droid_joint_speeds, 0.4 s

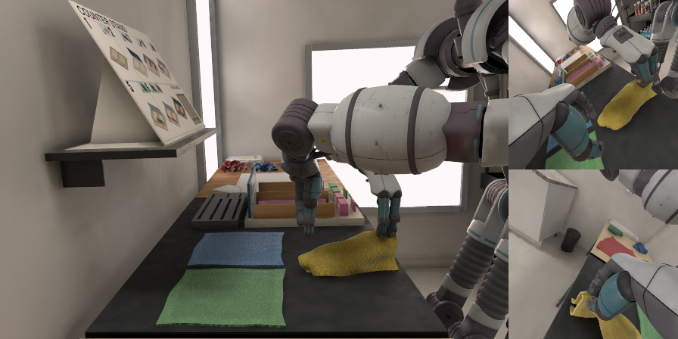R joints 69 15 -86 119 49 -64 10, 354 251 103, 0 1 -100, 0 100 1, 1, tips 22 48 151, 29 70 154, 6 69 153. L joints 47 67 -38 107 103 -73 -66, 546 339 151, 1 0 -100, 1 100 0, 51, tips 21 -22 153, 30 -93 155, 6 -94 154. Torso joints 527. Base. Camera 597 1208 434, 7 -98 -18, -100 -7 -4

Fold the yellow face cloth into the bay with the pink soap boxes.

[0.00, 0.00, 0.00, 0.00, 0.00, 0.00, 0.00, 1.00, 0.000, 0.000, 0.000, 0.000, 0.000, 0.000, 0.000, 0.000, 0.000, 0.04, -0.14, -0.14, 0.07, -0.17, 0.10, 0.16, 0.57, 0.000, 0.000, 0.000, 0.000, 0.000, 0.000, 0.000, 0.000, 0.000, -0.001, 0.000, 0.000, 0.000]
